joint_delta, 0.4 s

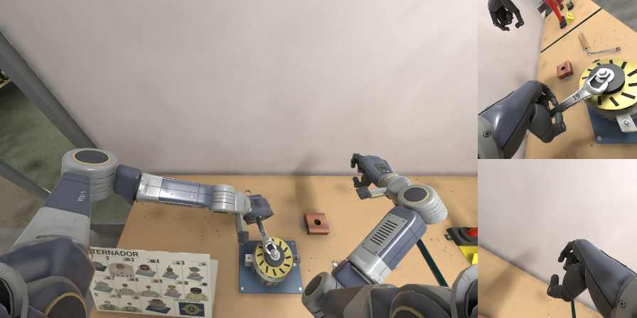R joints 5 13 41 105 35 -72 -46, 494 -391 306, 40 1 -91, 91 -1 40, 17, tips 17 24 107, 17 69 108, 6 43 74, -10 40 66, -21 39 60. L joints 19 69 -119 92 48 -28 25, 382 -69 173, 3 -1 -100, -30 95 -1, 6, tips 18 -31 107, 18 -61 109, 6 -44 66, -10 -42 59, -21 -41 53. Torso joints 831. Base. Head 0 50. Camera 111 -1 838, 64 0 -77, 0 -100 0

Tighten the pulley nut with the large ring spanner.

R500500500500500500500501t500500500i500500500m500500500r500500499l500500500 L498496503502494495504494t500497498i501505498m500500500r500500500l501500500 B500500500
